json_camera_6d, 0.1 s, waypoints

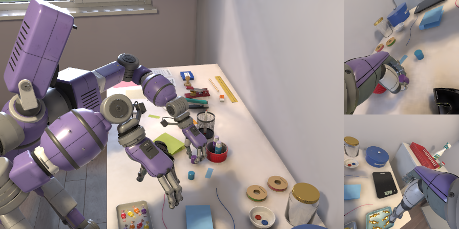R -33 179 838, 0 84 54, 81 31 -49, 96, tips 15 -12 123, 21 106 124, 4 106 125, -13 107 122. L 90 176 1384, 0 84 54, -76 -35 55, 18, tips 16 -29 124, 24 -62 125, 6 -61 125, -10 -40 64. Camera 913, 0 -84 -54
{"right": {"position": [-0.033, 0.179, 0.838], "rotation": [0.585, -0.436, 0.684, 0.811, 0.313, -0.494], "gripper": 0.096, "thumb": [0.015, -0.012, 0.123], "index": [0.021, 0.106, 0.124], "middle": [0.004, 0.106, 0.125], "ring": [-0.013, 0.107, 0.122]}, "left": {"position": [0.090, 0.176, 1.384], "rotation": [-0.650, 0.409, -0.640, -0.760, -0.351, 0.548], "gripper": 0.018, "thumb": [0.016, -0.029, 0.124], "index": [0.024, -0.062, 0.125], "middle": [0.006, -0.061, 0.125], "ring": [-0.010, -0.040, 0.064]}}

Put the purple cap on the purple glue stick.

{"right": {"position": [-0.033, 0.179, 0.838], "rotation": [0.585, -0.435, 0.684, 0.811, 0.314, -0.494], "gripper": 0.096, "thumb": [0.015, -0.012, 0.123], "index": [0.021, 0.106, 0.124], "middle": [0.004, 0.106, 0.125], "ring": [-0.013, 0.107, 0.122]}, "left": {"position": [0.093, 0.158, 1.375], "rotation": [-0.649, 0.406, -0.643, -0.761, -0.352, 0.546], "gripper": 0.003, "thumb": [0.017, -0.043, 0.120], "index": [0.023, -0.054, 0.123], "middle": [0.006, -0.055, 0.122], "ring": [-0.010, -0.040, 0.060]}}
